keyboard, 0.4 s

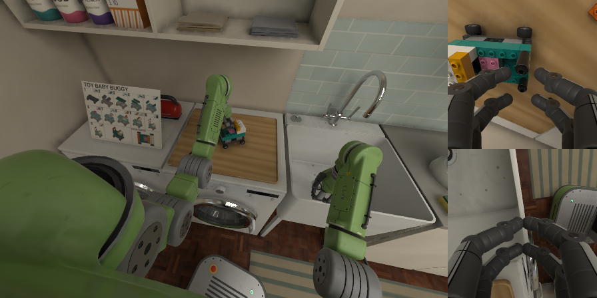R 383 616 278, 0 100 0, -31 0 -95, 0, tips 18 -5 146, 18 8 146, -18 7 146, -18 -6 146. L -7 552 603, 3 97 23, -94 11 -33, 26, tips 19 21 147, 18 -21 147, -18 -20 146, -18 20 146. Base. Camera 684, 1 77 64, 100 -1 0

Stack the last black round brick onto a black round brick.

L> a55 f8 w59 i5 q3 j6 z2 index 0 -2 0 middle 0 -2 0 ring 0 2 0
